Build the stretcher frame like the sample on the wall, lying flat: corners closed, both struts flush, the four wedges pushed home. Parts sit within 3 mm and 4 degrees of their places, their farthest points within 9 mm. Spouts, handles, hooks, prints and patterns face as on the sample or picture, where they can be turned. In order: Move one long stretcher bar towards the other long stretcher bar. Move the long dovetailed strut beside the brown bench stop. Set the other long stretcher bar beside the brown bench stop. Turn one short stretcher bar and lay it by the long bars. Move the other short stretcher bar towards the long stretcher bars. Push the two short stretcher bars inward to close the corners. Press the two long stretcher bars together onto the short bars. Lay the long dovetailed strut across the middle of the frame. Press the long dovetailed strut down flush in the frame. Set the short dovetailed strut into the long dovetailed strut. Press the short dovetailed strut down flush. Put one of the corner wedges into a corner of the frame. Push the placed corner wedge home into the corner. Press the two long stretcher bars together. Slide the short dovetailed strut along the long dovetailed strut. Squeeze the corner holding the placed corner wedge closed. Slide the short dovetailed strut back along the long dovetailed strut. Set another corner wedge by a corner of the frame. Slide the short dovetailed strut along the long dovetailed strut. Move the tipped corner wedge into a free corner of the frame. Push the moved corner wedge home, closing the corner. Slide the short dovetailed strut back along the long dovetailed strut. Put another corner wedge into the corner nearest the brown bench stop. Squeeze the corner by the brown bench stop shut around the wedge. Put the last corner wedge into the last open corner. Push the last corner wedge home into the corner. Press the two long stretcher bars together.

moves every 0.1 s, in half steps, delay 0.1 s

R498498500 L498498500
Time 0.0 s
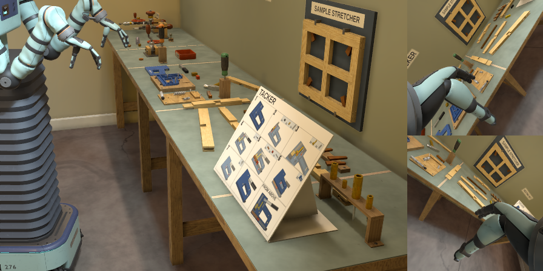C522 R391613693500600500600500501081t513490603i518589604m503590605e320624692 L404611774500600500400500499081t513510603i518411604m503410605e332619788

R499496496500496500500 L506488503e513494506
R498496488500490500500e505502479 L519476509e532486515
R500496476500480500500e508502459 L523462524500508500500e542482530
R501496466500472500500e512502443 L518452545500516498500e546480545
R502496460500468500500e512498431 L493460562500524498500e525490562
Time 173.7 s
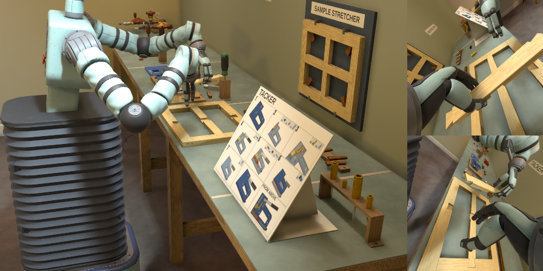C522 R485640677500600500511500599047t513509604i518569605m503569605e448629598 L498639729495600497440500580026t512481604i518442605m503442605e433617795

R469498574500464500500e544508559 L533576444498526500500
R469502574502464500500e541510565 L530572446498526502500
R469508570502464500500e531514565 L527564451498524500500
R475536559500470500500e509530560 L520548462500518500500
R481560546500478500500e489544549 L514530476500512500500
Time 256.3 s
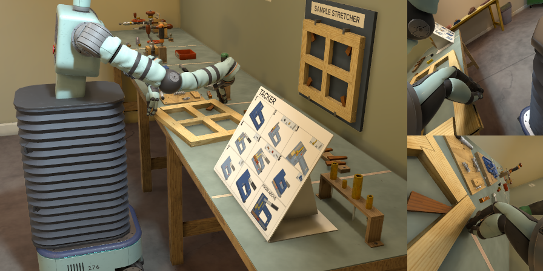C522 R521671766523597511456500590000t511539603i520540604m502542606e466629696 L444671727476596488455500589000t512465604i519458606m503458605e414646817

R479500491 L517498509
R479500491 L519498511
R481500491 L520500513e500500502
hold
hold
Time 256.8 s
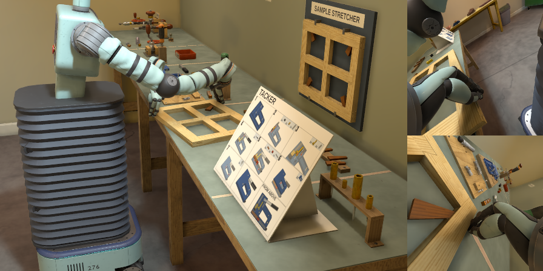C522 R517671764524596512457500590000t510538603i519537602m502542606e465632693 L446672728476596488456500590000t511465604i519459605m505456606e415646818

Ri502503501
hold
R495506495 L511500508
R502502500t500499500 L503498505
R508496503i502504501 L494498499
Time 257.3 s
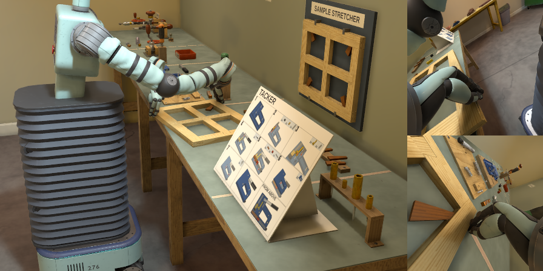C522 R518671765523597512456500590000t510538603i519537602m502542606e465631693 L446672728476596488457500590000t511465604i519459605m505456606e415646817

R509486505i502503501m500500501 L489498494
R507470507m500500501 L485488494
R501452504m500499500 L486470496i500499500
R498446500t499499500m500499499 L492458497t501497498
R496452497 L496450497
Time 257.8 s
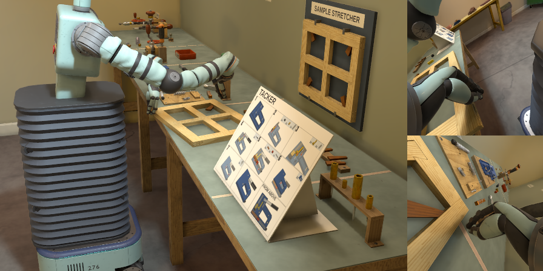C522 R520664766523597511456500590000t510539603i521540603m502542607e467628695 L444668727477597488455500589000t511465604i519459605m503458605e415646817

R496466499 L498450500
L500460502
Ri499500500 L500472502
R498496500i499499500 Lm500501500
hold
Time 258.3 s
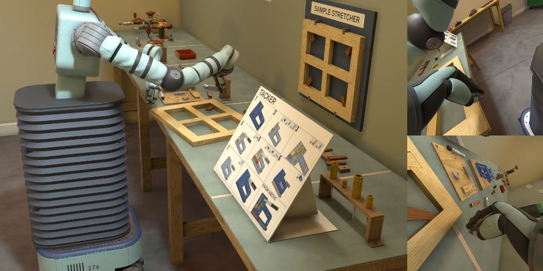C522 R520659766523597511456500590000t510539602i521540603m502542606e468626694 L444658727477597488455500589000t511466603i518460605m503458605e421640818

hold
hold
hold
Rt499500501
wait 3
Rt499499500
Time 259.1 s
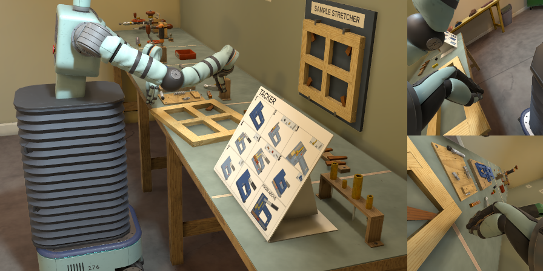C522 R520659766523597511456500590000t510539603i520540604m501542606e468626694 L444658727476596488455500589000t511466603i518460605m503458605e421640818

Ri499499500
hold
Ri499499499
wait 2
R494496483500500502500i500498499
R491496462497500506500t499498500i500499499m501500499
R487496439495500507500t499491501i500505501m500505500 L498498500
R483498423494498511500i500505501m500504500
R481498412494498513500t499486502i499510501m499508501
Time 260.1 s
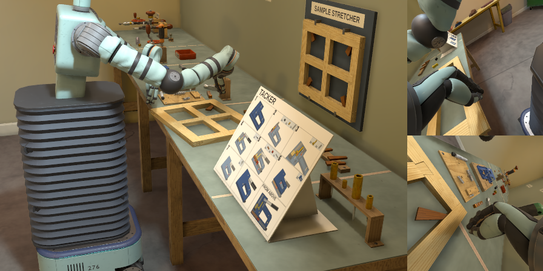C522 R518658758520598510456500590000t510538603i520540603m502543606e468627687 L444658727476596488455500589000t511466603i518460605m503458605e421640818

R481498406494498513500t500494501i500505501m500504500e490504442
R482498404492498513500t501493501i499508501m501508500e490500442
R480496406492498515500t502499500i499503501m501502499e493494440
R481498412492498515500t502494499i499508500m501507499
R483498421494498513500t502499499i499502500m501501499
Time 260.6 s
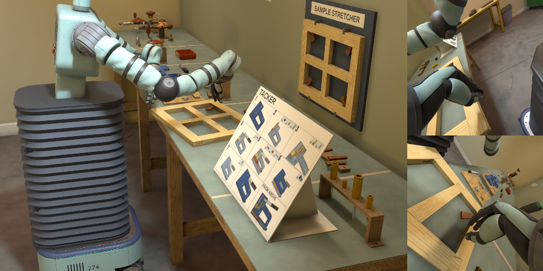C522 R513659732508600504455500589014t510525605i519551605m502553606e465628669 L444659727476596488455500589000t511466603i518459605m503458605e421640818

R487496439495498509500t501494500i500507500m501506500
R490496460497500506500t501490500i500510500m501510500
R495496481497500504500t501487500i500513500m500513500
R497496495
Rt501495500i499505501
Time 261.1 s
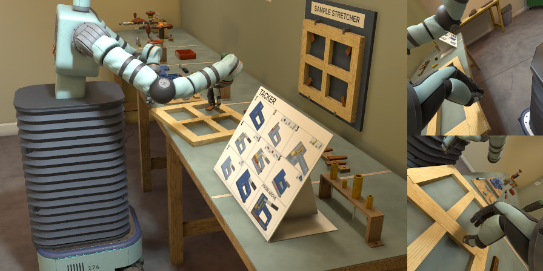C522 R510659718500600501454500589035t512515604i518563605m503563606e463626660 L444658727476596488455500589000t511466603i518459605m503458605e421640818

Lt501496499
hold
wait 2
R497496504
hold
hold
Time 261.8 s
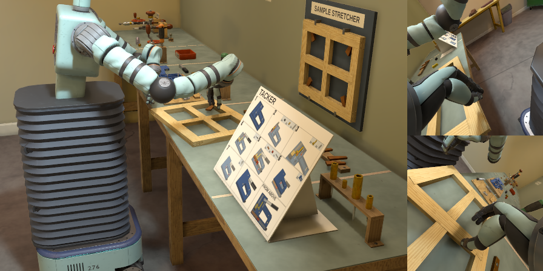C522 R510659718500600500454500589045t513510604i517568606m503568606e463626660 L444658727476596488455500589000t511465603i519459605m503458605e421640818

hold
R496516501 Li500501499
R496536501
R498542502
R498538502 Lt501496499
